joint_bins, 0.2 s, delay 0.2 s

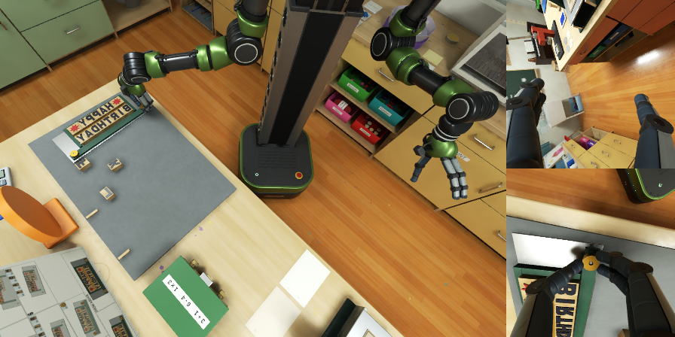R joints 83 2 79 -27 -51 -133, 96 -662 38, 2 2 -100, 48 87 3, 18, tips 0 -19 146, 12 16 146, -12 16 147. L joints 10 -12 124 0 -100 -1, 495 294 252, 77 14 -62, -61 -9 -78, 126, tips 0 75 145, 12 -74 147, -12 -74 147. Torso joints 766. Base. Camera 734 -315 869, -41 10 -91, 2 99 10

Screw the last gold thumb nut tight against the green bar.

127 144 108 130 78 197 3 128 129 128 128 128 128 128 127 128 128 128 128 128 128 128 255 128 128 128 128 128 128 128 128 128 128 128 128 128
